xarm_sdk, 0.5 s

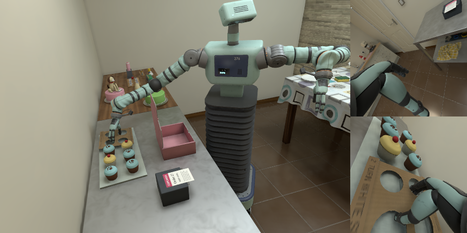R 480 -601 23, 0 0 -100, 100 -4 0, 55, tips 13 10 104, 18 82 106, 4 73 105. L 350 403 252, 0 0 -100, -100 0 0, 81, tips 13 10 103, 18 -89 104, 3 -89 105. Base. Camera 1365 153 713, -82 -34 -47, -34 94 -9
right.set_servo_cartesian([479.9, -600.6, 22.8, 179.9, 0.0, 88.0])
right.set_gripper_position(578)
right.move_thumb(13.1, 10.0, 104.5)
right.move_index(17.6, 82.1, 106.2)
right.move_middle(3.6, 72.8, 105.4)
left.set_servo_cartesian([349.8, 403.3, 252.1, 179.8, -0.2, -90.1])
left.set_gripper_position(850)
left.move_thumb(12.7, 10.3, 103.3)
left.move_index(17.8, -89.0, 104.3)
left.move_middle(3.5, -89.5, 105.3)
base.move(0.0, 0.0, 0.0)

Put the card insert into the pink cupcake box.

right.set_servo_cartesian([479.6, -599.7, 62.2, 179.9, 0.0, 88.5])
right.set_gripper_position(395)
right.move_thumb(13.1, 14.5, 104.5)
right.move_index(17.7, 80.7, 106.0)
right.move_middle(3.6, 69.6, 105.4)
left.set_servo_cartesian([349.8, 403.2, 252.1, 179.8, -0.2, -90.1])
base.move(-0.1, 0.0, 0.0)
